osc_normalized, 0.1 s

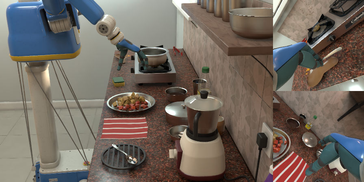R 401 -458 290, 0 0 -100, 100 0 0, 96, tips 15 -12 123, 21 106 124, 4 106 125. L 388 597 104, -1 5 -100, -99 -10 1, 0, tips 14 -41 125, 17 -50 125, 6 -44 68. Base. Camera 300 -1866 736, 8 93 -37, 100 -9 -3

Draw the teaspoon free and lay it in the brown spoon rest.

[0.000, 0.000, 0.000, 0.000, 0.000, 0.000, -1.00, 0.000, 0.000, 0.000, 0.000, 0.000, 0.000, 0.000, 0.000, 0.000, 0.000, 0.000, 0.000, 0.000, 0.000, 0.000, 0.99, 0.000, 0.000, 0.000, 0.000, 0.000, 0.000, 0.000, 0.000, 0.000, 0.009, 0.126, 0.000]
